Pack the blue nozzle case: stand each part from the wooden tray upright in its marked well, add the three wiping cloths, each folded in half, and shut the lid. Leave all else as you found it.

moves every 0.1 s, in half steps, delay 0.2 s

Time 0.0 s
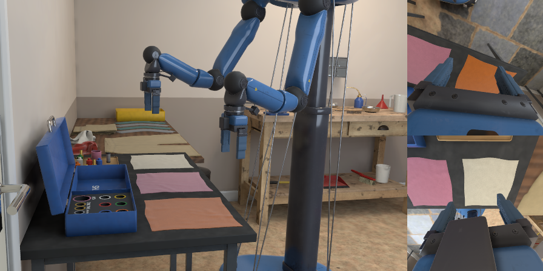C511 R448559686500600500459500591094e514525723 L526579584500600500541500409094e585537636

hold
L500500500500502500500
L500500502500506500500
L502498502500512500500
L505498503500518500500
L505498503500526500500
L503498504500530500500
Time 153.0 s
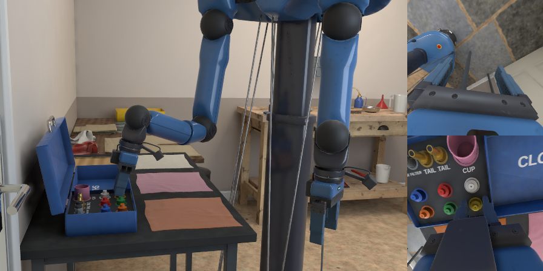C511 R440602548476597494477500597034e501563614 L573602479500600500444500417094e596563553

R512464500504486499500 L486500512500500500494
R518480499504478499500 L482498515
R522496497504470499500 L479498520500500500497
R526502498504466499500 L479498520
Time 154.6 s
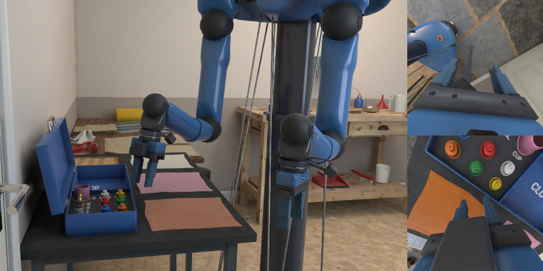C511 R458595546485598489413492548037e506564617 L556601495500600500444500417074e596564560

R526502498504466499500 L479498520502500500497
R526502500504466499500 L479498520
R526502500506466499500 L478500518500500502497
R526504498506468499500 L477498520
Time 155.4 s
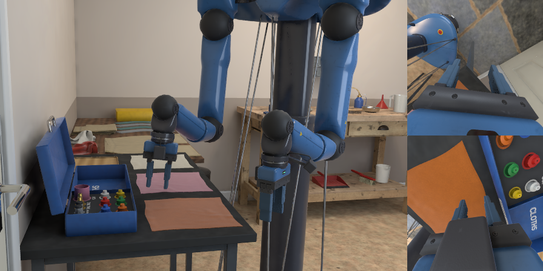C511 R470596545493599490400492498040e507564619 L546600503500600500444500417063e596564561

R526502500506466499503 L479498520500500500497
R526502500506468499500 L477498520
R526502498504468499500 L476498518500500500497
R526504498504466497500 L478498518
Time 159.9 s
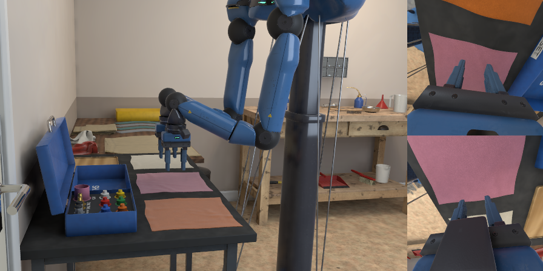C511 R468599649500600500403500477043e532564691 L478599605500600500403500477044e554564593

R502518500 L502518500
R502532500 L502532500
R502542502 L502542502
R503546504 L503544504
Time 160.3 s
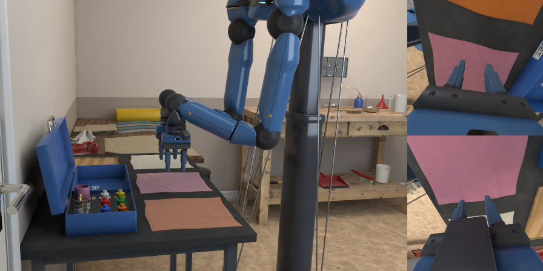C511 R469600650500600500403500477043e532564692 L479600606500600500403500477044e554564593

R503542504 L501540504
R503534504 L501534504
R502526502 L502528502
R500518500 L502518500
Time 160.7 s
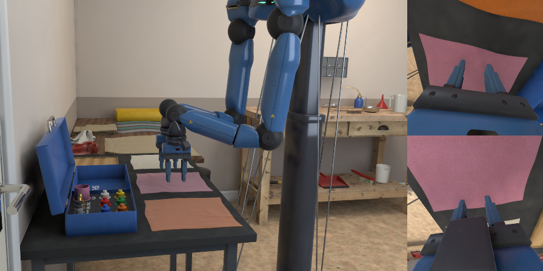C511 R469610650501600500403501477043e535564693 L479610606500600500403500477044e556564592

R500512500 L500510500
hold
hold
hold
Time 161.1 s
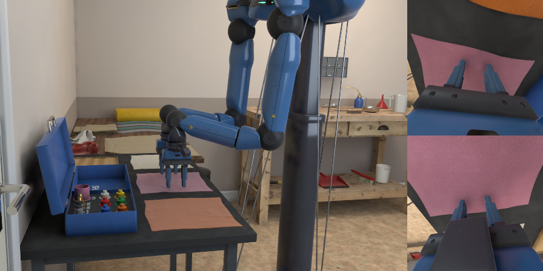C511 R469615650500600500403500477043e536564694 L479615606500600500403500477044e557564592

L500502500
R500502500 L500504500
R500504500 L502504500
R500506500 L502504500
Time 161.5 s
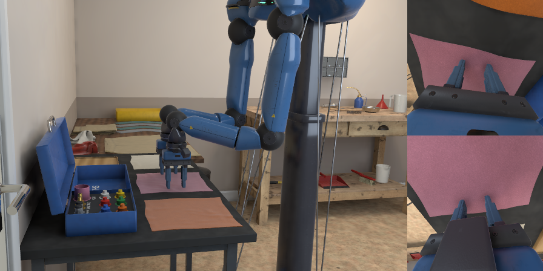C511 R469615650500600500403500477043e536564694 L479615607500600500403500477044e557564592

R502506500 L500506500
R502504500 L500506500
R500502500 L500504500
R500504500 L500506500
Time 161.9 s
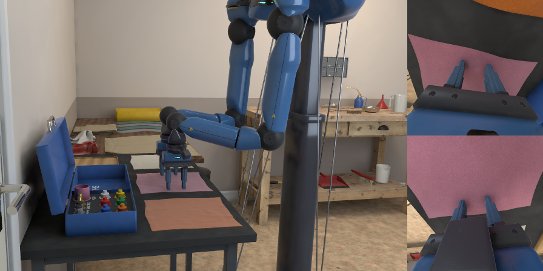C511 R469616650500600500403500477043e536564694 L479616606500600500403500477044e558564592

hold
R500504500
R500504500500498500500
hold
hold
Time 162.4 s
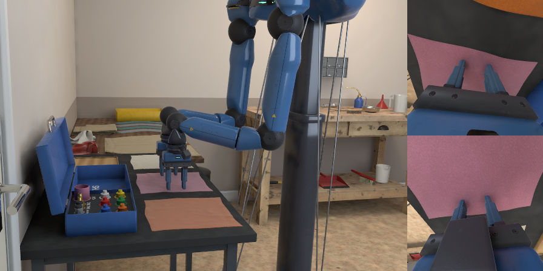C511 R469616650500600500403500477043e536564694 L479616606500600500403500477044e557564592

R500504500500500500495 L500506500500500500493
L500504500
hold
L500506500500500500504
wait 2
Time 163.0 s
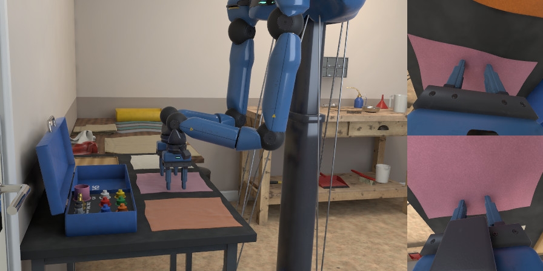C511 R469616650500600500403500476039e536564694 L479616606500600500403500477044e557564592

R498506500500500500496 L500504500500500500497
hold
R498504500 L500506500500500500496
hold
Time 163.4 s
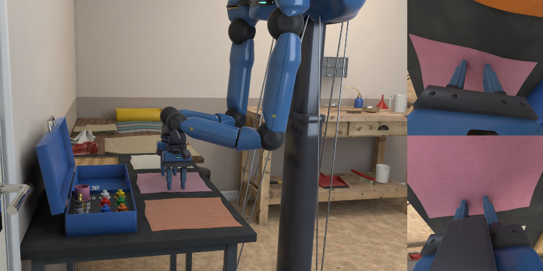C511 R469616650500600500403500476035e536564694 L479616607500600500403500477038e558564592

hold
hold
R500504500500500500494 L498506500500500500494
hold
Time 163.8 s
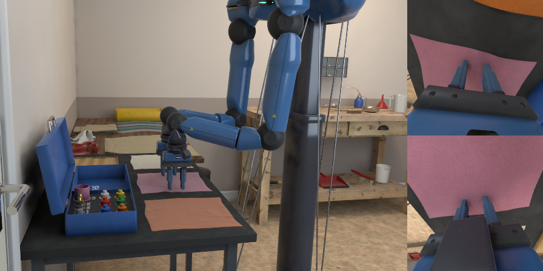C511 R469616650500600500403500476035e536564694 L479616607500600500403500477035e558564592

hold
hold
R498506500 L500504500
hold
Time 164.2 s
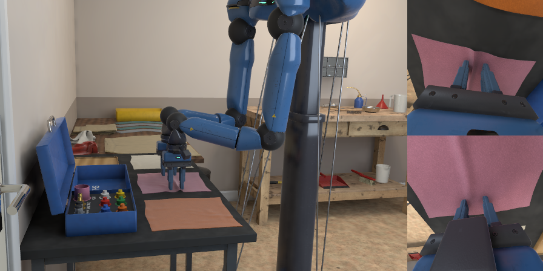C511 R469616650500600500403500476032e536564694 L479616607500600500403500477029e558564592

R498504500500500500496 L498506500500500500496
hold
hold
hold
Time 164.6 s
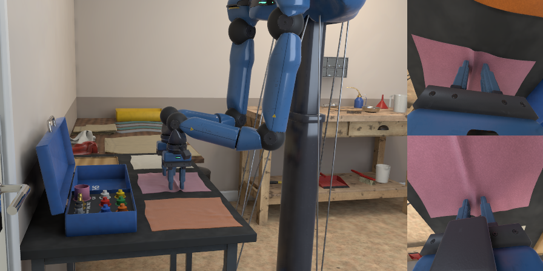C511 R469616650500600500403500476026e536564694 L479616607500600500403500477029e558564592

hold
hold
R498506500500502500494 L500506498500500500495
hold
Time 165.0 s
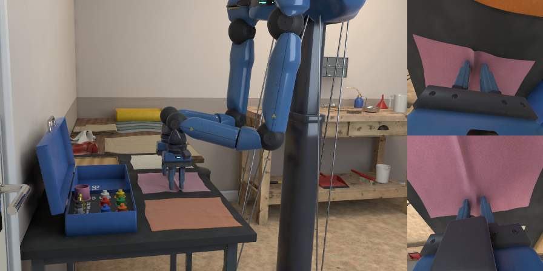C511 R469616650500600500403500476026e536564694 L479616607500600500403500477026e558564592

R498504500
hold
R498500500 L498500500
hold
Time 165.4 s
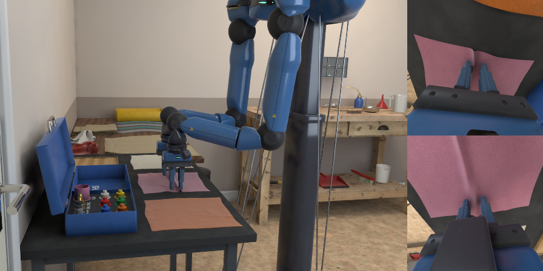C511 R469616650500600500403500477026e536564694 L479616607500600500403500477021e558564592

hold
hold
hold
L500502498500500500497
R500502498 L500504498500500500509
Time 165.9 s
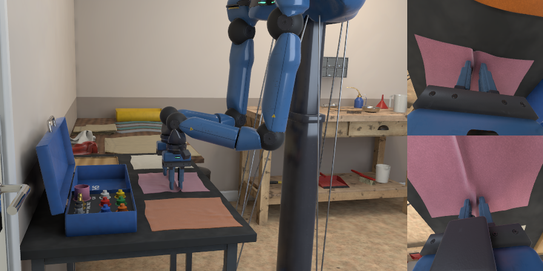C511 R469616650500600500403500477020e536564694 L479616607500600500403500477021e557564592

R500504498 L500506500
R500504500
hold
R500506500
L500506500500500500490
hold
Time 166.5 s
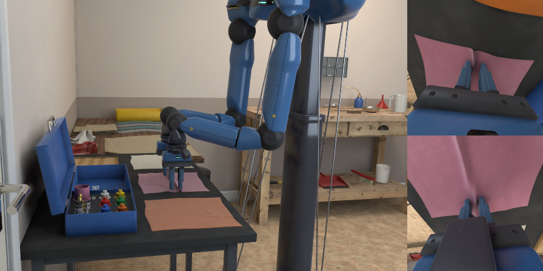C511 R469616650500600500403500477020e536564694 L479616607500600500403500477020e557564592

R500504500500500500493
hold
L500506498500500500504
R500506500500500498504 L500506498500500500504
hold
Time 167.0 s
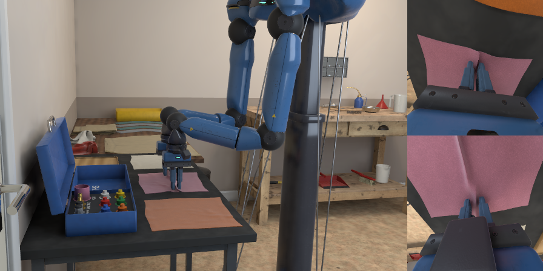C511 R469616650500600500403500477015e536564694 L479616607500600500403499477011e558564592

R498504500500500500500
hold
hold
R500506500500500500495 L500506500500500500494
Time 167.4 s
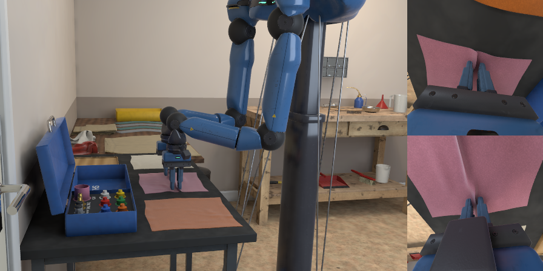C511 R469616650500600500403500477014e536564694 L479616607499600500403499477015e558564592

hold
hold
hold
hold
hold
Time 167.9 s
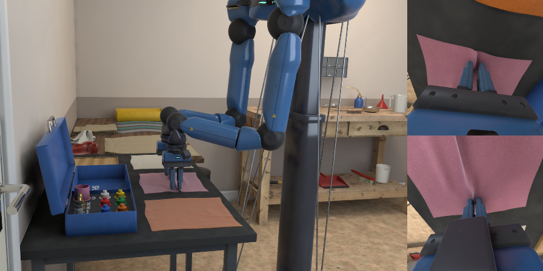C511 R469616650500600500403500477008e536564694 L479616607499600500403499477011e558564592

R498504498500500500497 L500506498500500500497
hold
R498506500
hold
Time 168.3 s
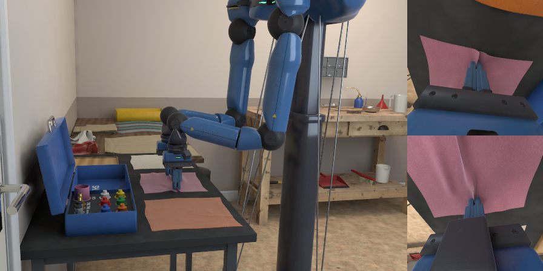C511 R469616650500600500403500477003e536564694 L480616607500600500403500477003e558564592

L496506499
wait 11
L496504499
hold
L496506499
hold
hold
hold
hold
hold
hold
hold
hold
hold
hold
L496504499
hold
L496506499
hold
hold
hold
hold
